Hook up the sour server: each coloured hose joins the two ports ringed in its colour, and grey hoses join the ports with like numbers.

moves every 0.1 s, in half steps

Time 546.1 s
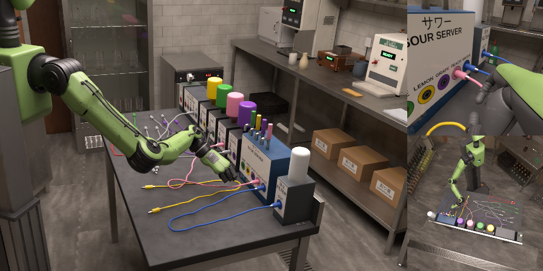C525 R534698575545587520557490418007t518531606i518563608m506543574r490540566e462648522

R501502498
R513512506501498503500
R524522514504496505500
R531532518503496507500
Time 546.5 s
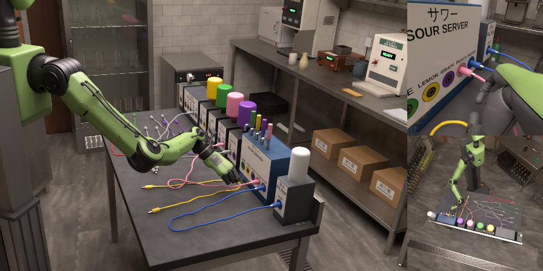C525 R537702576542588522558493419007t518531606i518563608m506543574r490540566e462649525

R529536517504496508500
R523538515504496508500
R517536511504496505500
R512532508504496505500
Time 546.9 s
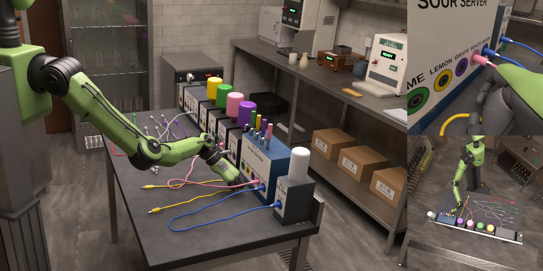C525 R542710580536589526561499421007t518531606i518563608m506543574r490540566e461652532

R507528504502496504500
R502524504502498504500
R499518502
R500510500
